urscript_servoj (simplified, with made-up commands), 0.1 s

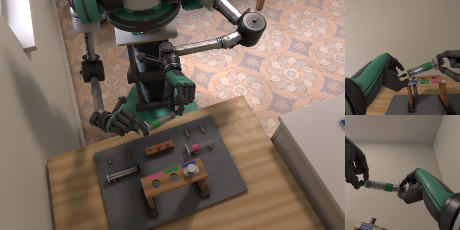R joints 32 8 -9 88 141 -35 -106, 633 -65 290, 67 74 3, 4 -7 100, 3, tips 12 35 124, 17 62 125, 7 45 63, -10 43 56, -21 38 54. L joints 86 37 -85 122 -9 -90 113, 580 46 277, 81 -18 -56, -58 -41 -70, 16, tips 15 -25 124, 15 -70 125, 7 -43 74, -10 -41 66, -21 -39 60. Torso joints 230. Base. Camera 1027 -22 1000, -52 6 -85, 17 98 -3
right: servoj([0.5597, 0.1410, -0.1621, 1.5306, 2.4586, -0.6166, -1.8472])
right: rq_move(246)
right: set_thumb([0.012, 0.035, 0.124])
right: set_index([0.017, 0.062, 0.125])
right: set_middle([0.007, 0.045, 0.063])
right: set_ring([-0.010, 0.043, 0.056])
right: set_little([-0.021, 0.038, 0.054])
left: servoj([1.4936, 0.6469, -1.4872, 2.1212, -0.1501, -1.5709, 1.9758])
left: rq_move(212)
left: set_thumb([0.015, -0.025, 0.124])
left: set_index([0.015, -0.070, 0.125])
left: set_middle([0.007, -0.043, 0.074])
left: set_ring([-0.010, -0.041, 0.066])
left: set_little([-0.021, -0.039, 0.060])
set_torso([0.230])
set_base([0.000, 0.000, 0.0000])

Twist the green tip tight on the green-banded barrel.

right: servoj([0.5672, 0.0966, -0.1324, 1.4815, 2.4797, -0.6949, -1.9046])
right: rq_move(255)
right: set_thumb([0.017, 0.058, 0.115])
right: set_index([0.019, 0.040, 0.116])
right: set_little([-0.020, 0.038, 0.054])
left: servoj([1.5004, 0.6771, -1.3366, 2.1097, 0.1956, -1.5062, 1.9225])
left: rq_move(213)
left: set_index([0.016, -0.069, 0.125])
left: set_middle([0.006, -0.043, 0.074])
